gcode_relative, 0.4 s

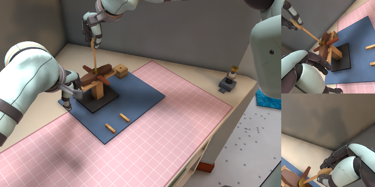R 654 -10 228, 3 3 -100, 100 5 3, 8, tips 13 27 104, 20 48 106, 5 49 105. L 576 106 137, 0 0 -100, -68 74 0, 41, tips 13 -13 104, 18 -66 105, 4 -66 105. Camera 168 254 566, 52 -50 -69, -64 -77 7

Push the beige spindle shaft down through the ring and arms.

T1 G91 G1 X0.2 Y-0.1 Z-21.7 A0.0 B-0.2 C0.0 S0.0
T1 M100 (thumb) -1.0 -0.4 0.5
T2 G91 G1 X0.0 Y0.0 Z0.0 A0.0 B0.0 C0.0 S41.0
